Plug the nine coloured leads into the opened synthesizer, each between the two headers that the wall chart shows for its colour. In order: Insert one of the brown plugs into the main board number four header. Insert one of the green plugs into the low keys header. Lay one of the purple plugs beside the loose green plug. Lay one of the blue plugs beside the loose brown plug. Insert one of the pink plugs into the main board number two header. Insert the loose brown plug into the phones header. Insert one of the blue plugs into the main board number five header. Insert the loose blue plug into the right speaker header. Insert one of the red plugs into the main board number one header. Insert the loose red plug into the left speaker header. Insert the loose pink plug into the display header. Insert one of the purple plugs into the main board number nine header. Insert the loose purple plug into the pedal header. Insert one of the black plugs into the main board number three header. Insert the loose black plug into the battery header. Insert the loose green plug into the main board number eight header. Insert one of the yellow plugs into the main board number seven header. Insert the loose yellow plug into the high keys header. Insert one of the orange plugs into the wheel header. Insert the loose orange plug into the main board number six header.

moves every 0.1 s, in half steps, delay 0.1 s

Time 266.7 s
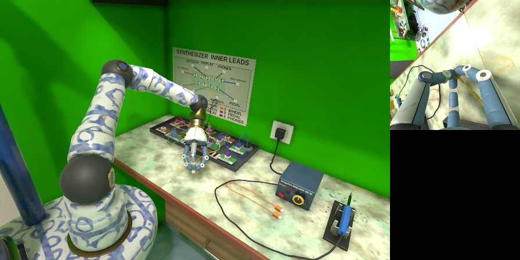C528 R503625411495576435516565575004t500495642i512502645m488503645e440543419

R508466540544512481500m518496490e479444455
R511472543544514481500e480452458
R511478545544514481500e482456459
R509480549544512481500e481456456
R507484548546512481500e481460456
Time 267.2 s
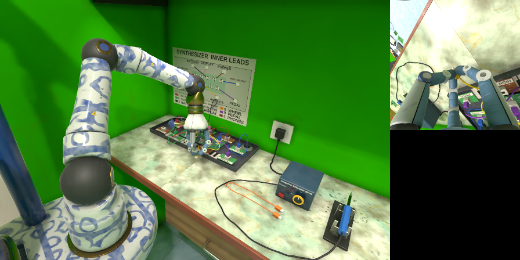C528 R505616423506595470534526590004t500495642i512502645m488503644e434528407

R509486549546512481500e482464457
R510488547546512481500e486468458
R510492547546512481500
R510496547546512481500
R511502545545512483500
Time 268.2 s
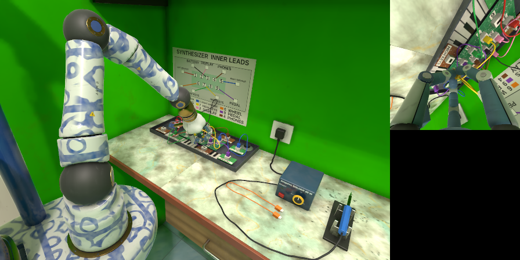C528 R512617449537584541549446568004t500495642i512502645m488503644e440511386

R504520506514502497500e431548572
R508504518518500492500
R510504508513502494500
hold
R499502502501500498500
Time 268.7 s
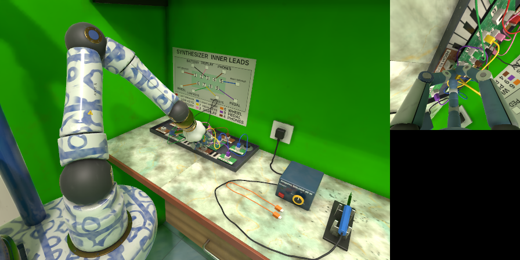C528 R513623450540578549549437560004t500495642i512502645m488503644e432519398

hold
R500500500m519497490
hold
Ri481497489
hold
hold
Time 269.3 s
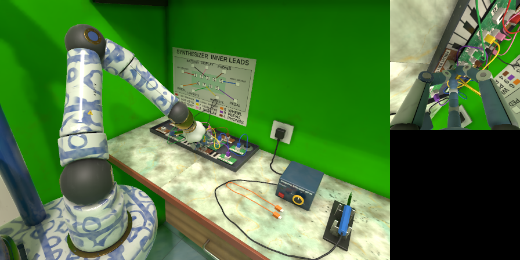C528 R513623450540577549548436560004t500495642i512502645m488503644e431520398

R498504499499500502500
R496506499499500504500
R500508500t500502499
R504508501499500502500
R504508501
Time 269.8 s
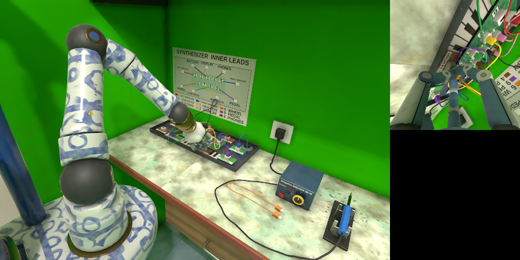C528 R513624450539578549549437561004t500495642i512502645m488503644e432520399

R500508500t500504498i483495491m516495491
R500510500
R502512501t500503498
hold
Rm517494491
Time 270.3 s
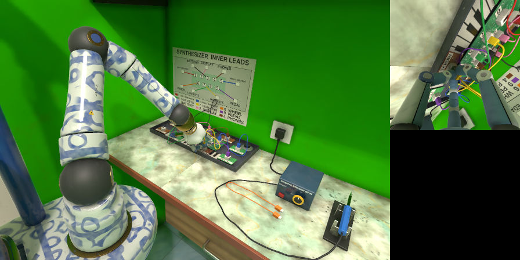C528 R513625450539578549549438560004t500496641i512503644m488503644e432521400

hold
Rt500502499i483494490
R501508503t500504498i480493488m519493489
R501512503t500505497i478492487m521492488
R501518503m521492487
Rt500505497
hold
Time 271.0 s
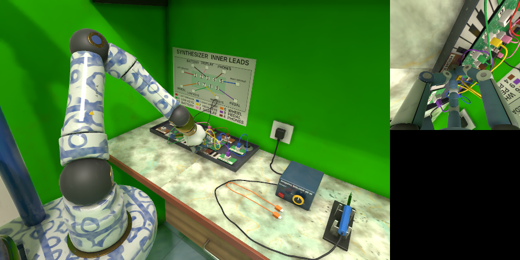C528 R513627450539578549549437560003t500496641i512503644m488503644e432523402

R501510503t500506497
hold
R501508503t500504497i483494490m516494491
R502504501500500500500t500501499i494498497m506498497
R500500500t500499500i500499500m500499500
Rt500499500i501500500m499500500
Rt500498500i501501500m499501500
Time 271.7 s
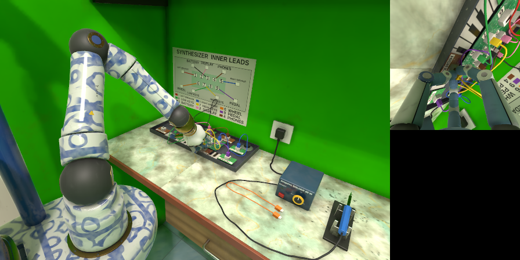C528 R513627450539578549549437560005t500496641i513503645m487503644e431522402

Rt500497500i501501500m499501500
Rt500496501i502502500m498502500
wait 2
Rm501500500
R499498497
R494490489t500497501i499500500
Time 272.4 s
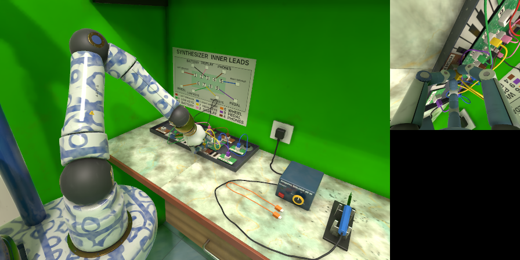C528 R513627450539578549549437560011t500493641i516505645m484505645e431523402

R488480480
R493472467t500495502i500502500m499502500
R502466462t500493503i501503501m498503501
R504458474494496500500t500492504i502504502m498504502
R501448492488490498500t500494503
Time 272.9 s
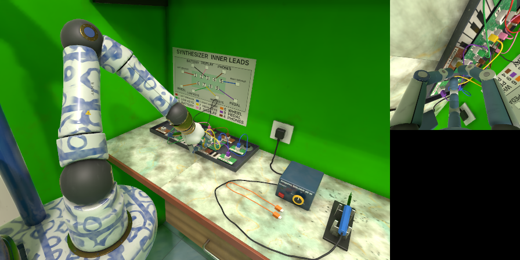C528 R512621443539578549549437560015t500487643i515507645m484506645e431516393

R505440498483486494500t500496502m499502501e505470442
R508434495481484493500i501501500e471490474
R511438487478484491500e456504498
R532450461468476490500
R554464433459468490500
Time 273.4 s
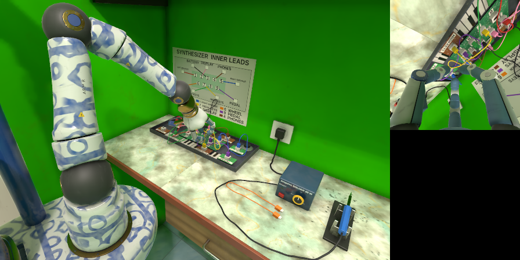C528 R513605440537583542538445575023t500480646i517510646m483509646e430509381

R565484414458466492500
R571502405458466492500e541504516
R572510403460466493500e549508523
R571514405461466496500t500501500i498499500m501500500
R571514405460466497500t500504499i495497498m505497498
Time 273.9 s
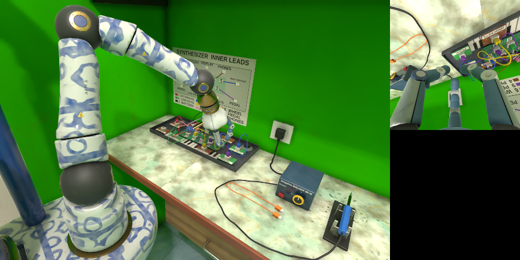C528 R530602417534592521507476597024t500480646i518510646m483510646e437510384

R571514405462468498500t500501500i499500500m501500500
R571514405461466500500t500504499i495497498m505497498e562520524
R571516405463466503500t500499501i501501501m499501501e565526527
R571518405462464505500e568528524
R568522408460464504500
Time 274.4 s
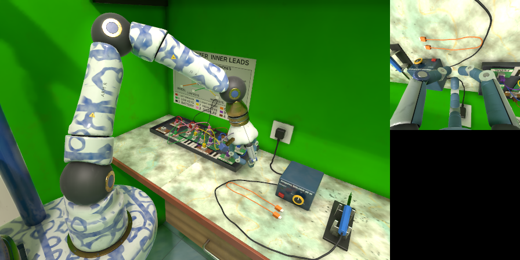C528 R548606391531595498475510596016t500484646i513508645m487508645e454514389

R558530422462464505500t500499500
R546538441463466507500
R528544466467470507500
R511544489474476505500
R501534498483484504500
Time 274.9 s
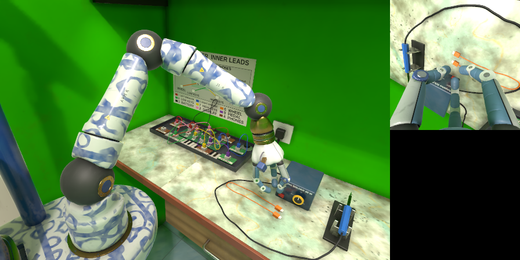C528 R562614372528593475445537575020t500482647i515509646m485509646e471523394

R500522500490490503500
R499512502
R497504501498500499500
hold
R500500500
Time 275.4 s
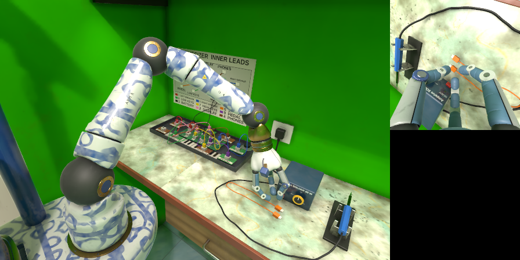C528 R562620371529591470438542567020t500482647i515509646m485509646e472526398

hold
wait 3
R504510489
R511522478500504500500e519514505
R513530471500506500500
R513532473500506500500
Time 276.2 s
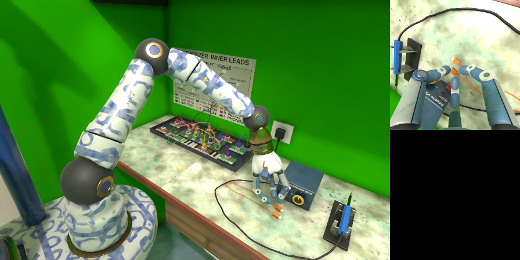C528 R563622369528591469439542567020t500482647i515509646m485509646e474528398

R511528478500506500500
R509522488
R504512495
hold
hold
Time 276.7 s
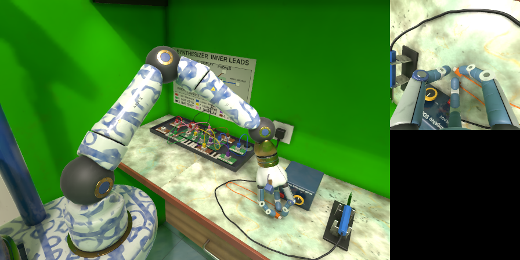C528 R566629365527591468442542569020t500482647i515509646m485509646e480531398

hold
R500500500
R500504500
R500506500
R500508500
R500508500
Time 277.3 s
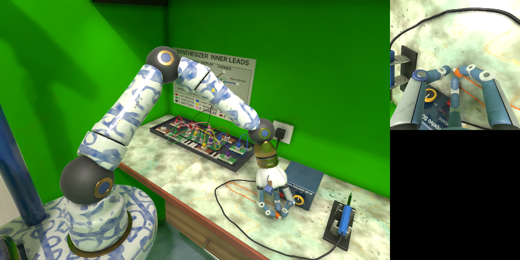C528 R566630365527591468442542569020t500482647i515509646m485509646e480532398

R500508500
R500508500
R500510500
R500500500m498502501
Rm496503502
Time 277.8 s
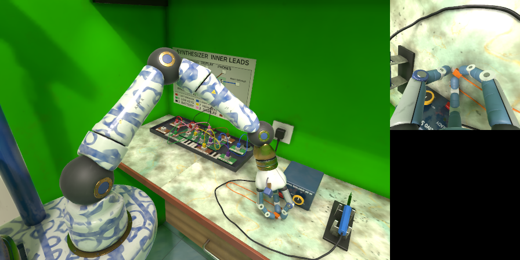C528 R566632365527591468442542570018t500482647i516509646m487507645e481532398

hold
hold
hold
hold
R498496499
R497496497498500499500
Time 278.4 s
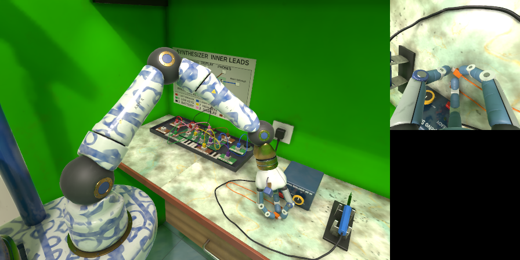C528 R566631365527591468442542569021t500482647i516509646m484509647e481532398

R495500496
R493504495498500499500m501500500
R491504495492500493500
R491502496484500485500
R490502498479500483500
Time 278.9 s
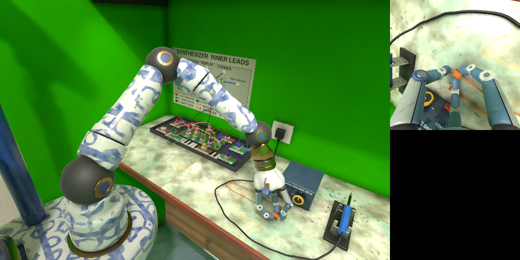C528 R565631363529589465443545568021t500482647i516509646m484510647e479532400

R490502498477500482500
R490502498477500481500
R490504498477500481500
R491504496477500482500
R493502497479500483500
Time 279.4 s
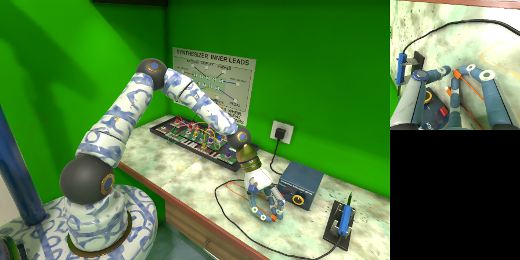C528 R562631363543575449452567557020t500482647i516509646m484509647e468544414

R496504499487500489500
R499506502
R502504501
hold
Ri500502501m499502500
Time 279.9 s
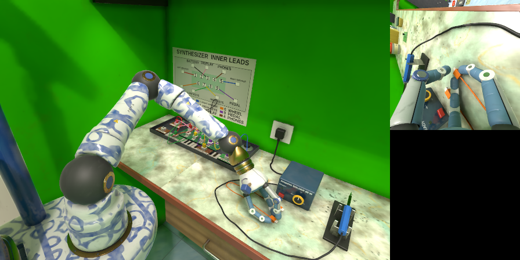C528 R562632362549565442458576550019t500482647i516508646m485508646e462553421

hold
R501502498500502500500t500503500i498501500m502500500
R500504500500506500500t500505500i496499500m503499501
R502506501500508500500t500505500i496499500
R502506501499506502500t500502500i500501500m500501500
R501506498t500502499i495500498m504499498
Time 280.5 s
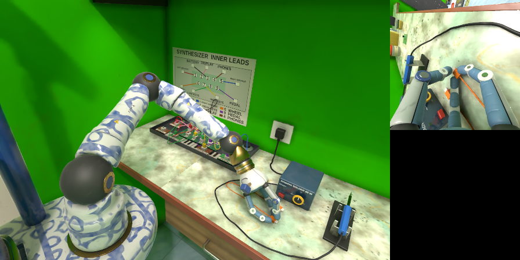C528 R562632362547565441460576551013t500486647i514506647m487506647e463555422

R501506498502502501500t500507496i489497494m510497494
Rt500511493i484494491m516494491
Rt500510494i484494491m517494491
Rt500505497
Rt500503499i484496492
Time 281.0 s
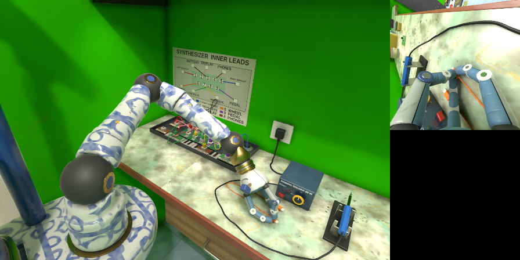C528 R562633362546565440460576552005t500495642i512502644m488503644e463555422

hold
hold
R497484501501502503500t500503498i482496491m517496491e496494499
R490466503505508504500i482496490
R480450507512516507500
R470438512519524507500m518495490
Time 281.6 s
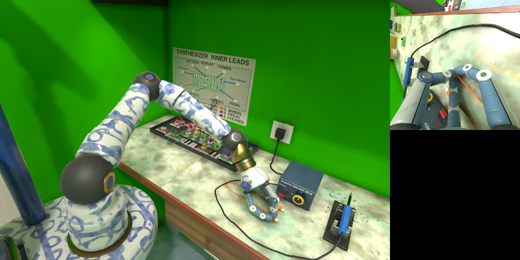C528 R561630363543567440460574554004t500495642i512502645m488502645e463553421

R459432518522534509500
R452432524526542510500i482496490m518496490e488454476
R449438525527546508500
R449442527527548508500
R446444528527548508500
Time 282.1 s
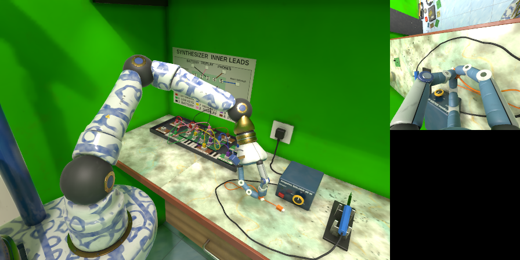C528 R549613368520582446478557579004t500495642i512502644m488502645e459539415

R445446530526548506500
R444450530522550504500i481497490e489478485
R443452531518552503500e486486492
R445454532515554501500e483488494
R445456532513554501500e481490495
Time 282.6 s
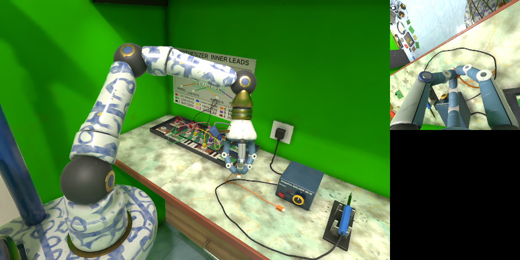C528 R533599377497592462516538591004t500495642i512502644m488502645e455531410

R444458534511554500500t500502499e477494500
R443460536509554499500m519496490e473498503
R443462536506554500500e473500504
R444464534506554500500e473504504
R443466536506556502500e474506507
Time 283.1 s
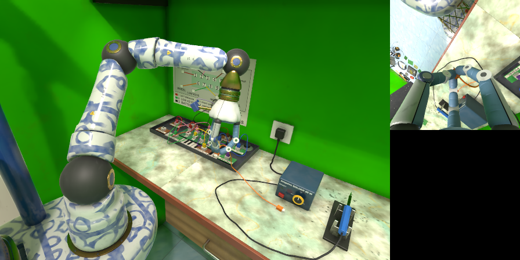C528 R518588386484596475558529576004t500495642i512502644m488502645e447530410

R442466538503556503500e474496496
R444468539502554507500e473478481
R443468536501554509500e475470471
R445470537499554513500i480497489m519497489e478468468
R444474539499554515500e481468467
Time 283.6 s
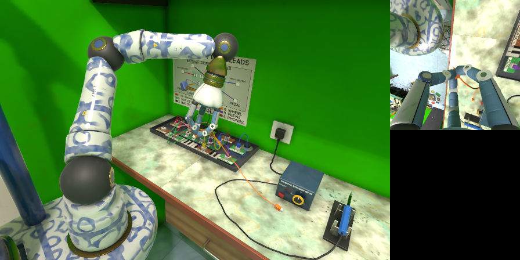C528 R502579397473596489587529539004t500495642i512502644m488502645e438527407

R444476539499554515500e479470466
R442478540498552516500e478472463
R435478546499552519500e472470457
R430482554500552517500e462468449
R415486564501550515500e449466437
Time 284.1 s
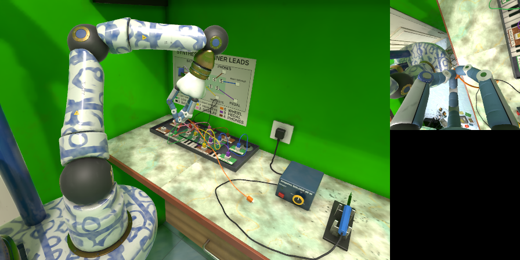C528 R487573408459591504591542494004t500495642i512502644m488503644e431519397

R409490570503544514500e444468429
R411496569504536512500m520497489e450472429
R423500560503528510500i480498489e462478436
R441500548502522507500t500501500e474486451
R457500535502516505500e475498475
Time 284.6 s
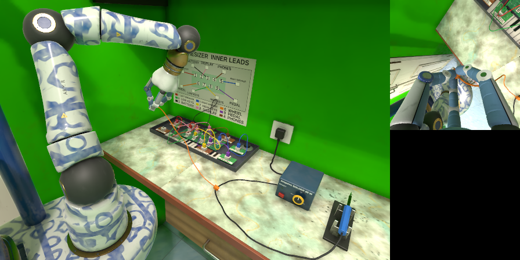C528 R464571426454586521578551463004t500495642i512503644m488503644e419512381

R476500518e481502493
R491500507
hold
hold
hold
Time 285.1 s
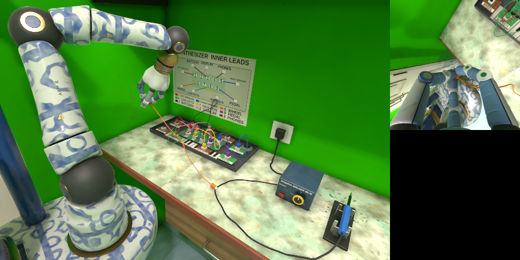C528 R458571431454585525574553458004t500495642i512503645m488503644e415511378

hold
hold
hold
hold
Ri479498489
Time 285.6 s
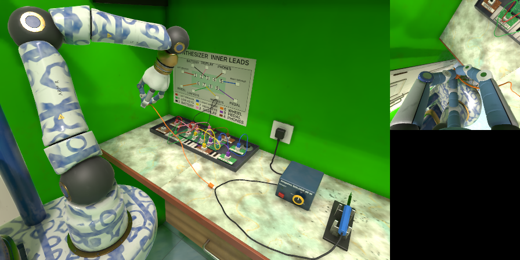C528 R458571431454585525574553459004t500495642i512503645m488503644e415511378

hold
hold
hold
hold
Rt501500500
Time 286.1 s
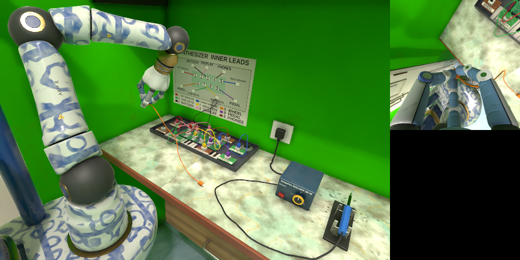C528 R458571431454585525574553459004t500495642i512503645m488503644e415511378

hold
R500500500
R495508509504498495500
R486520518506492490500m520498489
R475538531511486483500
R469554546515480473500
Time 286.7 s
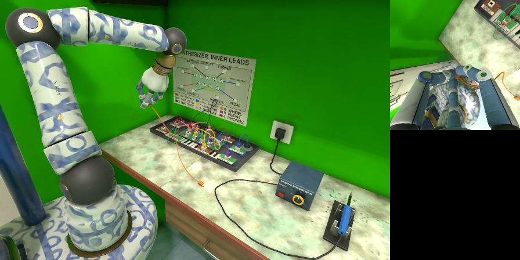C528 R457573433456586526577551462004t500494642i512503645m488503644e413512378

R464564561518472464500
R464572572521464457500
R469576576521462452500
R474572578519462452500
R484566580517462451500
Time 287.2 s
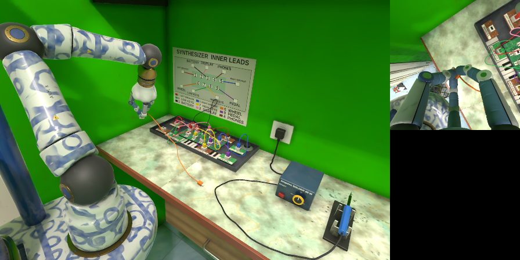C528 R449591450478593531596525493004t500494642i512503645m488503644e399520381

R495558580517462451500e455552528
R509548583515460450500t500499500e463556535
R523540586511460449500i479498488
R536532589508462447500
R548526587506464446500t500500501
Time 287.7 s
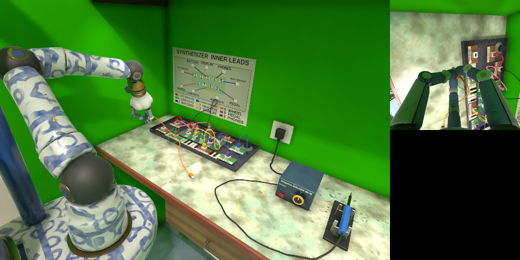C528 R450606472507592539593480530005t500494642i512503644m488503644e390534390

R547530578504464450500e495556547
R541538567504466452500
R531548548501472458500
R520550527498478465500
R512542513499484474500
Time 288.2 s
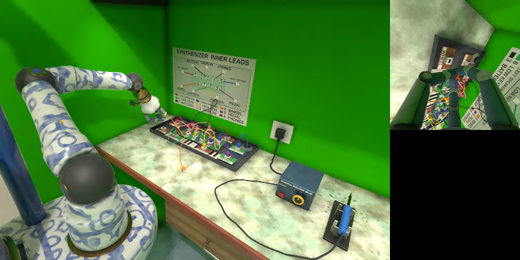C528 R462615491533582546563444554005t500494643i512503644m488503644e388549402

R506528507500490483500
R503514503501494492500
R502504501501498496500
hold
hold
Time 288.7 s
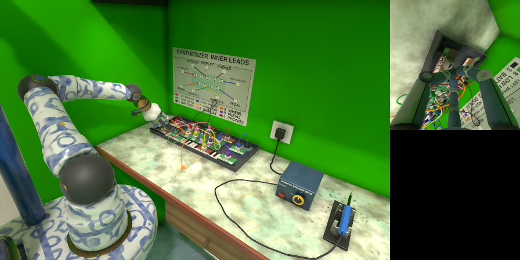C528 R464622494540577549549437560005t500494643i512503644m488503644e387554403

R500500500
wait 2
R496504499495498502500
R494508500492496505500
R497508501t500499500
R504508501
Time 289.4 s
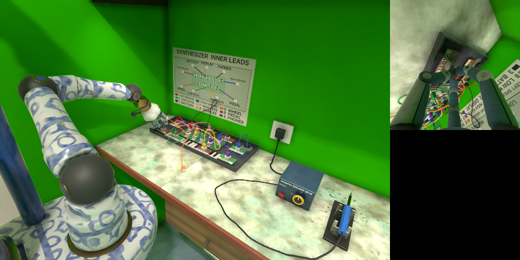C528 R463623493538579547549439562005t500494643i512503644m488503644e387553404

R504508501
R502508501m521498489e497512503
R500510500e497512503
R500510500
R500510500t500506497i484494491m516494491
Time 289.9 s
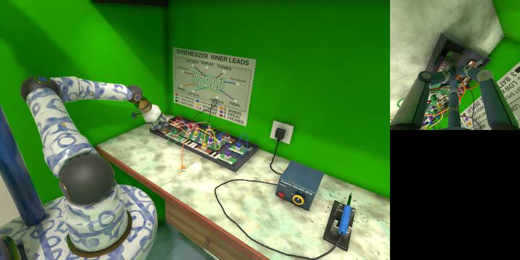C528 R463625494538580547549440563005t500494643i512504644m488504644e388555405

hold
Rt500505497
Rt500503498i483494491m517494491
Rt500505497i481493489m520493489
R501514503t500506496i479492487m522492487
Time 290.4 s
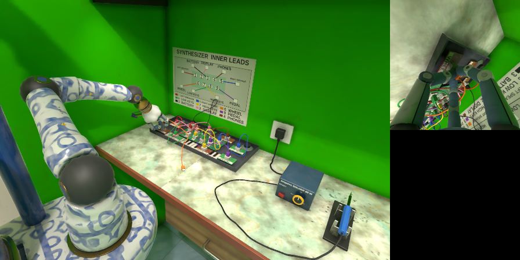C528 R463625493538580547549440562004t500496642i512504644m488503644e388555405

R501518503
R501518503i478492487
hold
Rm522492487
hold
